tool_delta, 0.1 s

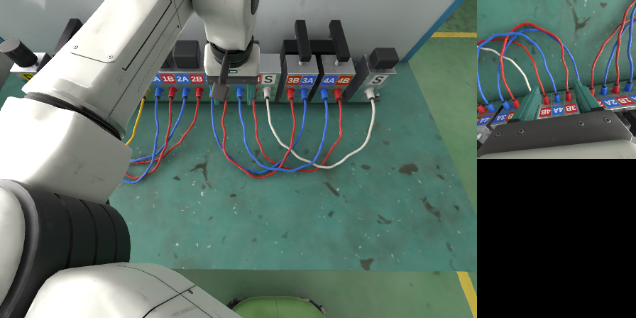R -12 364 308, 0 100 8, -100 0 0, 64. Base. Head 0 67. Camera 542, 0 92 39, 100 0 0

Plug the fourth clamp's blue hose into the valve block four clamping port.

R528505476501508500530 B500500500
